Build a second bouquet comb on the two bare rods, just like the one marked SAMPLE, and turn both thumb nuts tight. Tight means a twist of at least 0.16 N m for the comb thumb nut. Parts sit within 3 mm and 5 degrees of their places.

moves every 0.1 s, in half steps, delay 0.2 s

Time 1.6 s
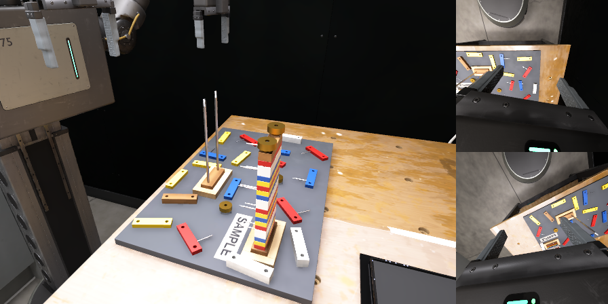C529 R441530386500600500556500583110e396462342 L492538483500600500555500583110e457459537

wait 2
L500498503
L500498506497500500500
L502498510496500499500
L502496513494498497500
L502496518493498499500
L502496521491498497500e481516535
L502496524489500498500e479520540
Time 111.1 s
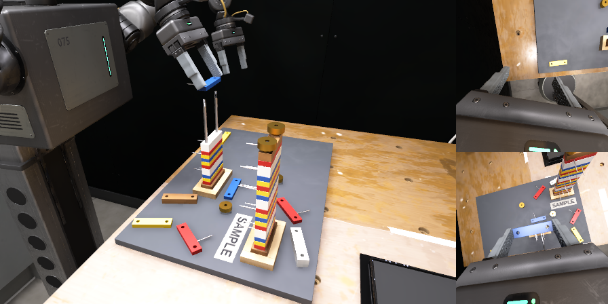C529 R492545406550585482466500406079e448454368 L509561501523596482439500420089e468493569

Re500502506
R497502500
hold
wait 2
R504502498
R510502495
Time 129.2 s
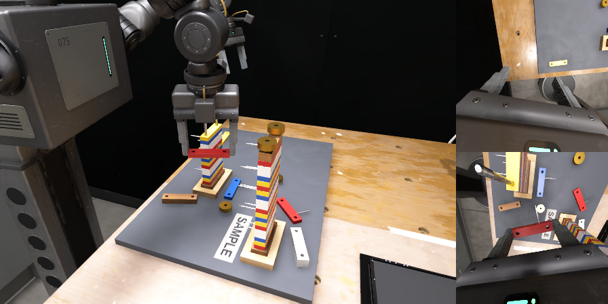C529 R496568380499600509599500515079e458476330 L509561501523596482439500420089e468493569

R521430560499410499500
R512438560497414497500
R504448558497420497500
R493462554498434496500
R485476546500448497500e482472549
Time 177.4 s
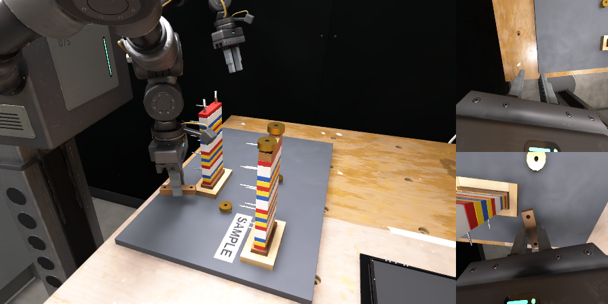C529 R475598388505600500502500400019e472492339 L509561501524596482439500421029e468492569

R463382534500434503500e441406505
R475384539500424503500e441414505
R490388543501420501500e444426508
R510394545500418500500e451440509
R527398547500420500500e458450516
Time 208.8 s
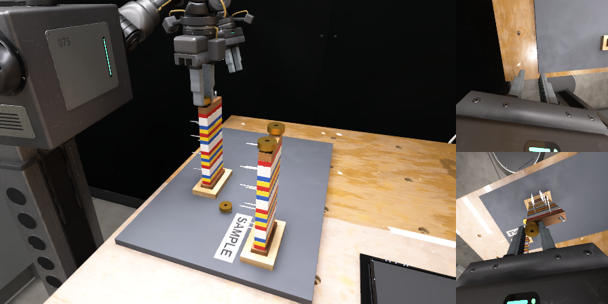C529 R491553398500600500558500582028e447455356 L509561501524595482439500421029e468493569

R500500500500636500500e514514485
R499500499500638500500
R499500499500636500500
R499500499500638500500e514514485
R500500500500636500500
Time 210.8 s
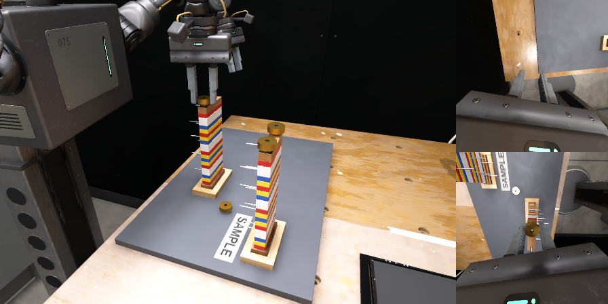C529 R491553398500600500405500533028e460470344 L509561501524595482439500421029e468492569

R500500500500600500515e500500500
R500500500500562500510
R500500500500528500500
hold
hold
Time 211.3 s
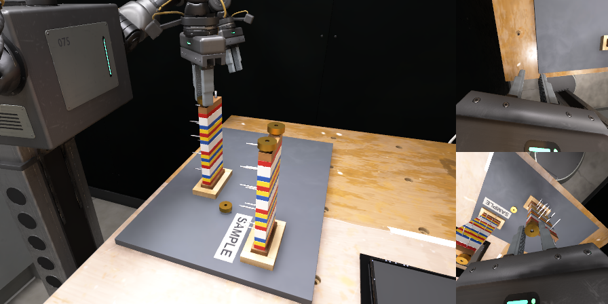C529 R491553398500600500457500590028e460470344 L509561501524596482439500421029e468493569

hold
hold
hold
R500500500500494500500
R499500499500468500500
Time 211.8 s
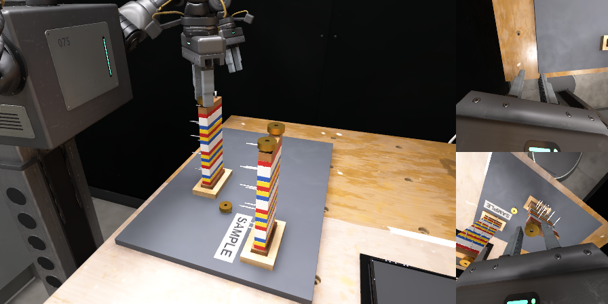C529 R491553398500600500458500591038e460470344 L509561501524595482439500421029e468493569

R499500499500436500500
R499500499500404500500e490486505
R500500500500386500500
R500500500500376500500
R499500501500374500500e486484509
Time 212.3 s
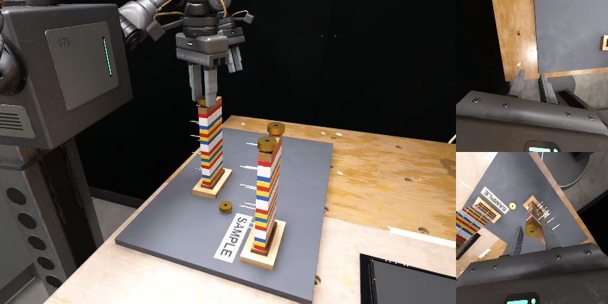C529 R491553398500600500422500563038e459468345 L509561501524595482439500421029e468492569

R500498500500374500500
R500498500500374500500
R500498500500374500500e489484509
R500500500500374500500
R500500500500374500500e485482510
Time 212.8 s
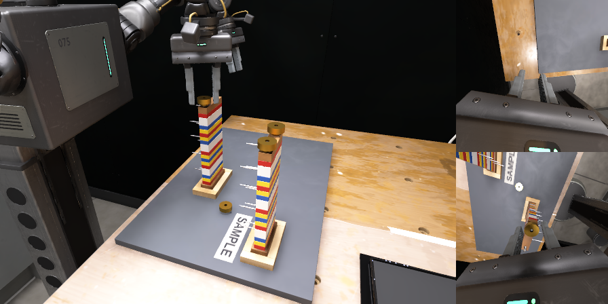C529 R491553398500600500406500466038e456465347 L509561501524595482439500421029e467493569

R500500500500374500500
R499500499500374500500
R500500500500374500500e486482512
R500500500501374499500
R500500500500374500500
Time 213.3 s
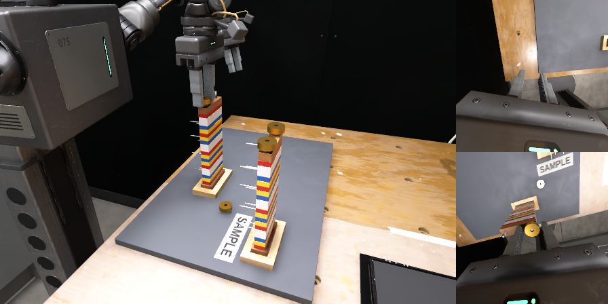C529 R491553398500600500491500400038e453461350 L509561501524595482439500421029e467493569

R499498499500374500500e486484512
R500498500500376500500
R500500500501374501500
R500500500501374501500e485486516
R500500497500374500500
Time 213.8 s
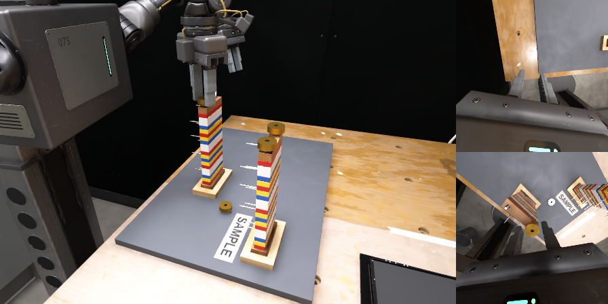C529 R491553398500600500574500433038e450458353 L509561501524595482439500421029e468492569

R500500500501378499500
R499500501500386500500e499500499
R500500500500404500479
R501500499500440500500
R501500499500472500500
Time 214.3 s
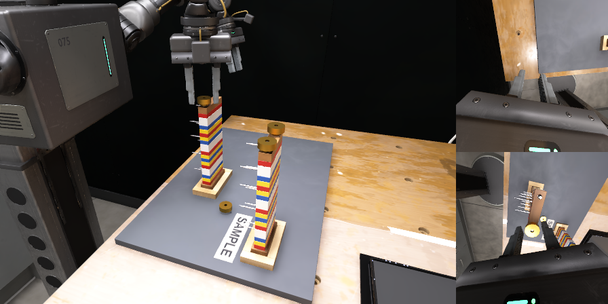C529 R491553398500600500597500525038e448456355 L509561501524595482439500421029e467493569

hold
hold
hold
hold
hold
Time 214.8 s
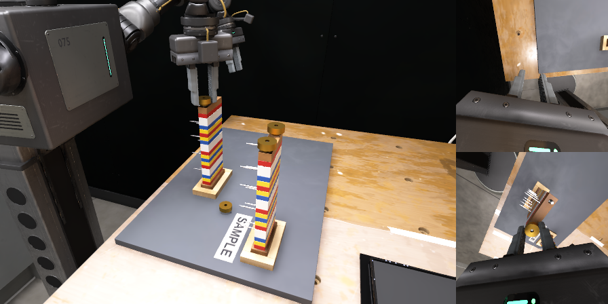C529 R491553398500600500590500543028e448456355 L509561501524595482439500421029e468493569

R499500499500534500500
R499500499500568500500
R500500500500602500500
R500500500500618500500
R500500500500628500500e512512487
R499500499500630500500
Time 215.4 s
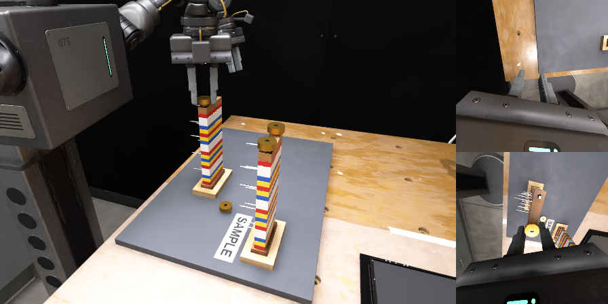C529 R491553398500600500599500488028e450458352 L509561501524595482439500421029e467493569

R497500500500630500500
R500500500500632500500
R500500500500632500500e512514490
R500500500500632500500
R499500501500630500500
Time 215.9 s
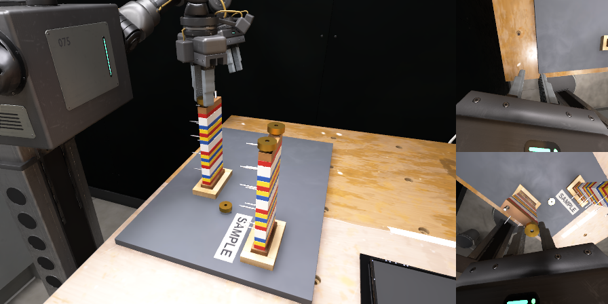C529 R491553398500600500537500407028e454462349 L509561501524596482439500421029e468493569

R499500501500630500500e512514490
R500500500501632501500
R500500500501632501500
R500500500500630500500e512516490
R499500501500630500500
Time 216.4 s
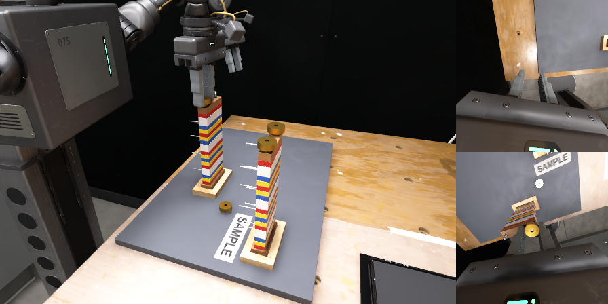C529 R491553398500600500436500423028e457465347 L509561501524595482439500421029e468492569

R499500501500630500500
R500500500500626500500e510514493
R500500500500600500500
R500500500500568500500
R499500501500536500500
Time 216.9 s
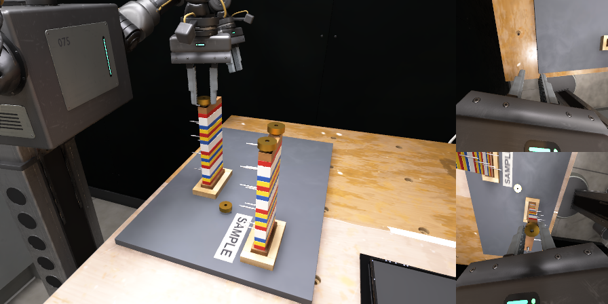C529 R491553398500600500401500512028e459469345 L509561501524596482439500421029e468493569

R499500499
hold
hold
hold
R499500499500526500500
R499500499500552500500
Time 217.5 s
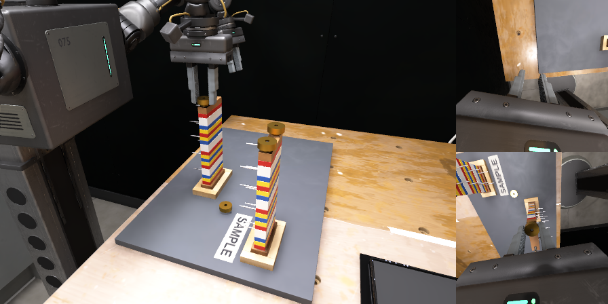C529 R491553398500600500404500528028e460469345 L509561501524595482439500421029e468493569

R500500500500562500500
R500500500500552500500
R500500500500532500500
hold
hold
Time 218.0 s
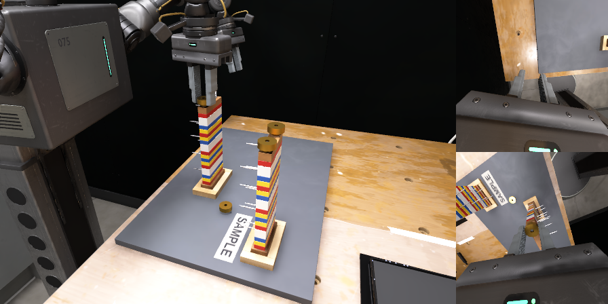C529 R491553398500600500420500560026e461471344 L509561501524596482439500421029e468493569

R500500500500502500500
hold
R500500500500502500515
R500500500500502500512
hold
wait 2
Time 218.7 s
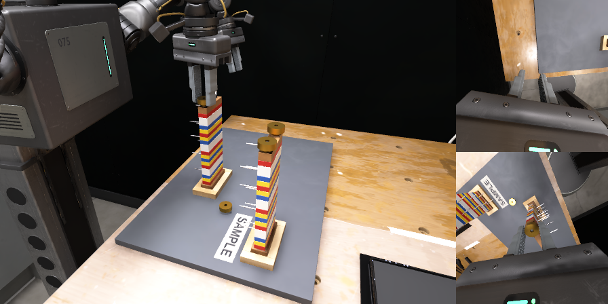C529 R491553398500600500422500562038e461471344 L509561501524595482439500421029e468493569

hold
R500500500500484500500e494492503
R500500500500452500500
R500498500500416500500
R499498499500390500500
R499500499500378500500e488482508
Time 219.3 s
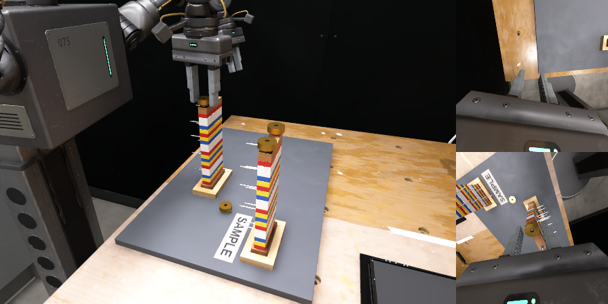C529 R491553398500600500408500539038e460470344 L509561501524595482439500421029e468493569

R497500500500372500500
R500500500500370500500
R500500500500370500500
R500500500500370500500e486482512
R500500500500370500500
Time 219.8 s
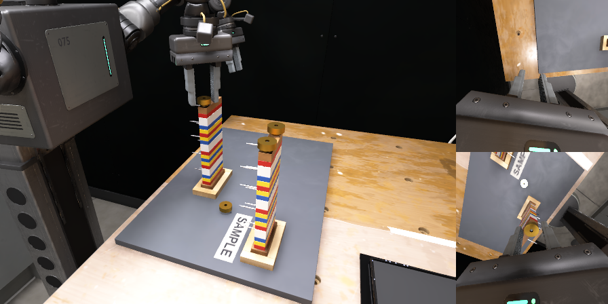C529 R491553398500600500425500433038e458467346 L509561501524595482439500421029e468492569

R500498500501370499500
R500500500500370500500e486484509
R500498500500370500500
R500500500500370500500
R500500500500378500500e485484510
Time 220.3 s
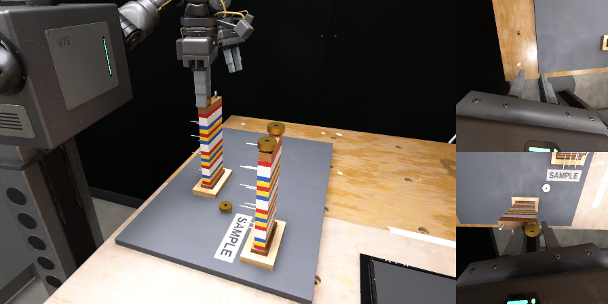C529 R491553398500600500522500402038e454462349 L509561501524596482439500421029e468492569

R500500500500390500500
R499500499500420500479
R499498499500456500500
hold
hold
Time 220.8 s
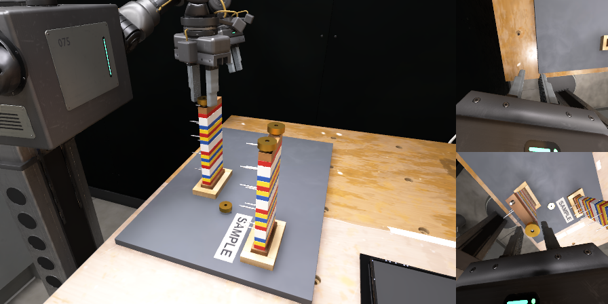C529 R491553398500600500577500437027e452460351 L509561501524595482439500421029e468493569

R500500500
hold
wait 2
R500500500500532500500
R500500500500566500500
R500500500500596500500e508510488
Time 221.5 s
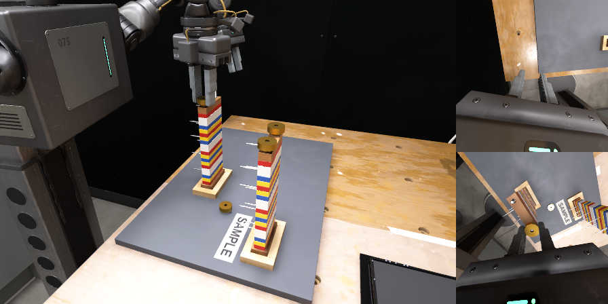C529 R491553398500600500571500430028e452460351 L509561501524595482439500421029e468493569

R500500500500610500500
R500500500501614499500
R500500500500612500500e511512488
R500500500500590500500
R499500499500564500500
